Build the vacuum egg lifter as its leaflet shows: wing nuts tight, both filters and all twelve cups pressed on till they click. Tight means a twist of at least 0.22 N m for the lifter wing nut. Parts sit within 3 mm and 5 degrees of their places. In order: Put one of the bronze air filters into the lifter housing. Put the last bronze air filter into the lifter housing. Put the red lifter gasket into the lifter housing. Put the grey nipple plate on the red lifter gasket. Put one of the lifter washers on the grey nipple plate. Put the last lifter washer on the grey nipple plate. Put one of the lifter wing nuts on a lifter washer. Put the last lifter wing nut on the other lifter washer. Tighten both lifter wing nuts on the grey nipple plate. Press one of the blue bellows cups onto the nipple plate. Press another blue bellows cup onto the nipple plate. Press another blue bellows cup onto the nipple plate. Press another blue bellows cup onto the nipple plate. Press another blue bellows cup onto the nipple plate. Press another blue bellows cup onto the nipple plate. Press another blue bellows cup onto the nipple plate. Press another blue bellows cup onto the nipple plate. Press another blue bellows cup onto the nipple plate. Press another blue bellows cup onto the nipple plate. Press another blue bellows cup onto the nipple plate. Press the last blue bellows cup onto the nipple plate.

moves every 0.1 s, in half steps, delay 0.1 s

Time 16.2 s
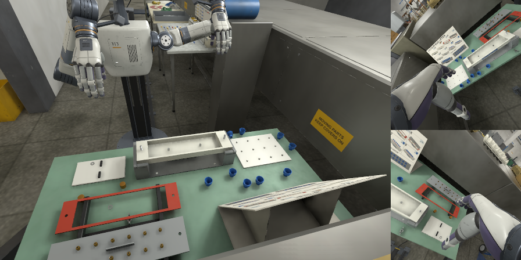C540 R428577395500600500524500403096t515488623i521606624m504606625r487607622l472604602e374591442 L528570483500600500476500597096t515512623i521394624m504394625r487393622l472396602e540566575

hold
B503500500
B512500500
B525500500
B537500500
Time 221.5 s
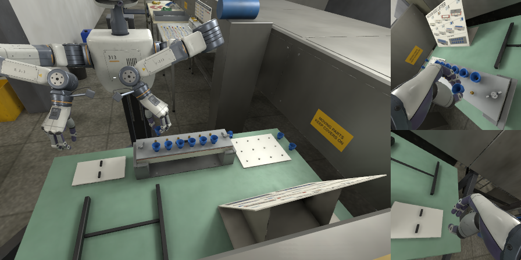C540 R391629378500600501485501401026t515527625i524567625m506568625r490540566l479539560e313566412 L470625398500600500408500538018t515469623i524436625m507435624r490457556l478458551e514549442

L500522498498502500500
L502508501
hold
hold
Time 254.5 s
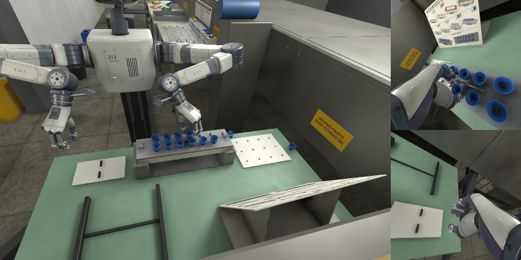C540 R391629378501600501485501401026t515527625i524567625m506568625r490540566l479539560e313567412 L501635404500600499410501544021t516471624i524436624m506435625r490457555l478458551e545573463

L500530500
hold
hold
L500524502
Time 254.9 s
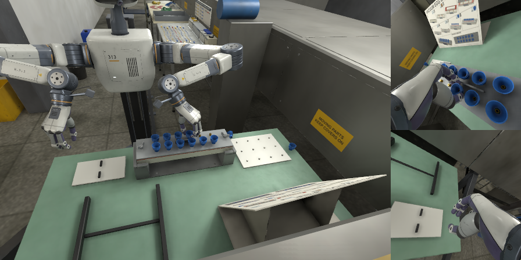C540 R391629379501600501485501401026t515527625i524567625m506568625r490540566l479539560e313567412 L501636404501600498410501544020t516471624i523437624m508435624r490457555l478458551e545574463

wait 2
L500510500t502479493i499508497m498511496
L500500500t499500500i500501500m500501500
L500498500t500502500i500498500m500498500
Lt500504500i500496500m501496500
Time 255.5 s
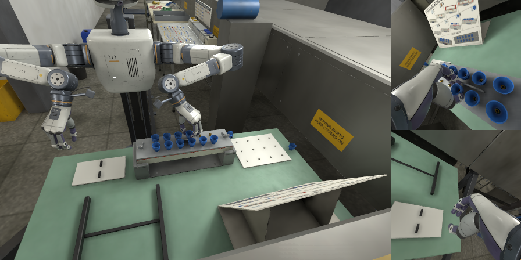C540 R391629378501600501485501401026t515527625i524567625m506568625r490540566l479539560e313567412 L501635403500600500410500544023t516473624i523437624m507434625r490457555l478458551e545574463

Lt500507500i500491501m500493500r500501502l500501501
Lt499507500i500489501m500493500r500504504l501503503
Lt499504500i500490501m499496500r500501505l500501504
Li500492500m499499500r500501503l500501503
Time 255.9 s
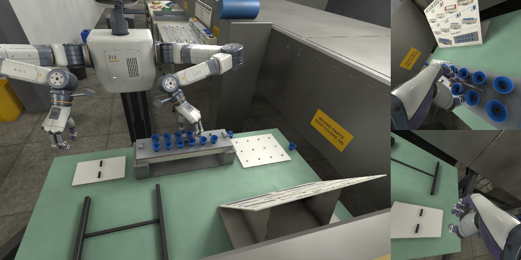C540 R391629378501600501485501401026t515527625i524567625m506568625r490540566l479539560e313567412 L501635404500600500410500544036t516479624i523429625m507427625r490458557l478460552e545574463

L502494500t500502500i500491500m499498500r499499505l500499504e499488502
L500480500i500497500
L504454499i500502500
L513428501i500505500r500500502l500500501
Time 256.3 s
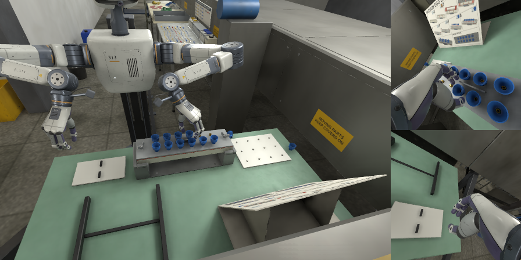C540 R392629378501600501485501401026t515527625i524567625m506568625r490540566l479539560e313567412 L501634404500600500410500544045t515482624i523419625m506425625r490459563l478460557e545572463

L538420505
L570432510
L598456514r500501501l501500501
L612480514e535514588
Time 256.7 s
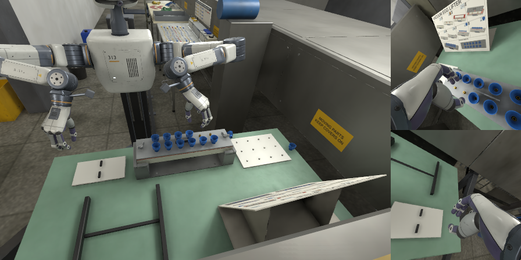C540 R391629378501600501485501401026t515527625i524567625m506568625r490540566l479539560e313567412 L511619405500600500410500544043t515482624i523424625m506424625r490459565l478460558e548568471

L618494513l501501501
L618500513
L619500515
L617500516
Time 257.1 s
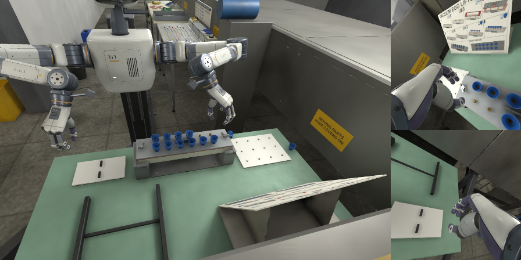C540 R391629378501600501485501401026t515527625i524567625m506568625r490540566l479539560e313567412 L534617408500600500410500544043t515482624i523424625m506424625r490460566l479461559e554573488

L619500515
L617502516
L617500516
L616500514
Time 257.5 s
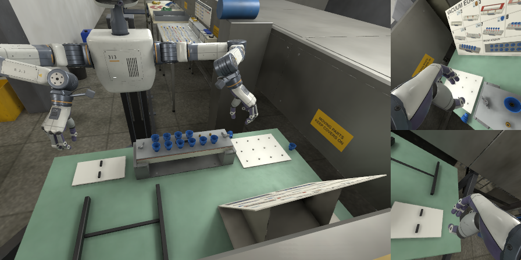C540 R391629378501600501485501401026t515527625i524567625m506568625r490540566l479539560e313567412 L557617411500600500410499544043t515483624i523424625m506424625r490460566l479461559e557578501

L616500514
L619500515
L617500516e498500517
L617500516
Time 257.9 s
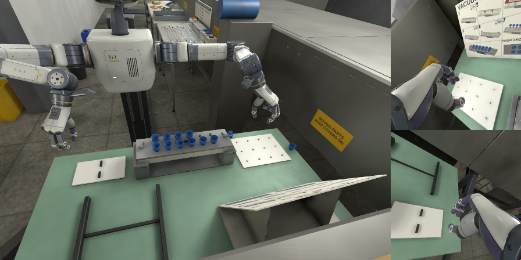C540 R391629378501600501485501401026t515527625i524567625m506568625r490540566l479539560e313567412 L577617413499600500410499544043t515483624i523424625m506424625r490460566l479461559e557581507

L616500514
L616502514
L614510512
L614520512
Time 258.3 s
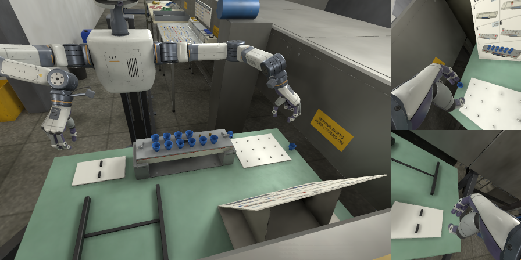C540 R391629378501600501485501401026t515527625i524567625m506568625r490540566l479539560e313567412 L603617417499600500410499544043t515483624i523424625m506424625r490460566l479461559e557581507

L608540512
L595560510
L578582508
L556598503e498514466
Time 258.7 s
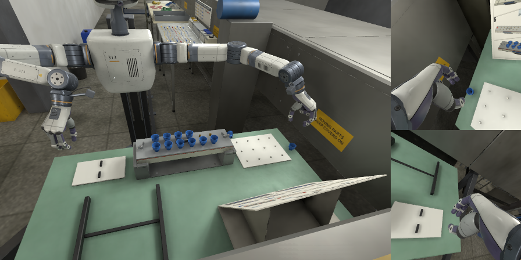C540 R391629378501600501485501401026t515527625i524567625m506568625r490540566l479539560e313567412 L622624419499600500410499544043t515483624i523424625m506424625r490460566l479461559e557581501

L535606500e499518469
L518606500e498522476
L506590499
L500566498
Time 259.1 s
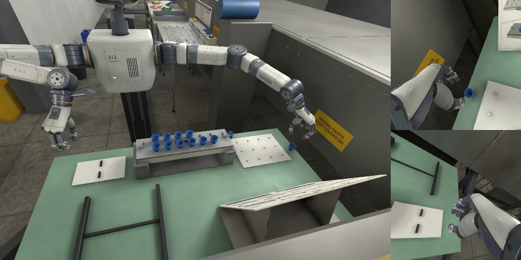C540 R391629378500600501485501401026t515527625i524567625m506568625r490540566l479539560e313567412 L630644420500600500410500544043t515483624i523424625m506424625r490460566l479461559e556585495

L498538499
L498516499
hold
hold
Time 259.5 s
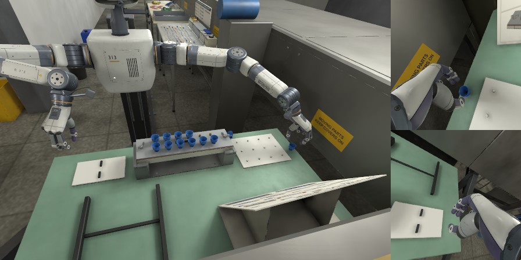C540 R391629378501600501485501401026t515527625i524567625m506568625r490540566l479539560e313567412 L631653420500600500410500544043t515483624i523424625m506424625r490460566l479461559e556588493

hold
L500510500
L500520500
L500532500
L500536500
